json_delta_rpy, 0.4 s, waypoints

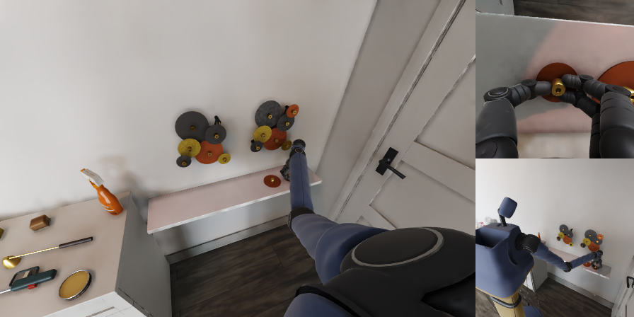R 743 -821 5, 0 4 -100, 18 98 4, 12, tips 0 -16 157, 15 20 159, -15 17 160. Base. Head -30 38. Camera 132 -52 885, 68 -39 -62, -50 -87 0

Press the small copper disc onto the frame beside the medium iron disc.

{"arm": {"position": {"x": -2.2, "y": 9.1, "z": 30.2}, "rotation": {"roll": -3.3, "pitch": -2.9, "yaw": 0.1}, "grip": 0.00, "thumb": {"thumb_x": 0.0, "thumb_y": 8.2, "thumb_z": -4.3}, "index": {"index_x": 0.0, "index_y": -7.2, "index_z": -3.2}, "middle": {"middle_x": 0.0, "middle_y": -6.5, "middle_z": -2.9}}, "base": {"forward": 0.2, "left": 0.0, "turn_left": 0.0}}
